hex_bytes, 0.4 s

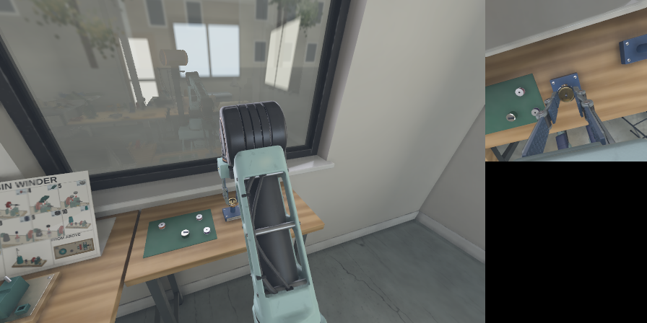R -43 496 593, 0 100 0, 95 0 30, 34. Base. Camera 592, 0 48 88, 100 0 0

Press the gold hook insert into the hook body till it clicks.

7FF7FF8008017FA8089EB800800800
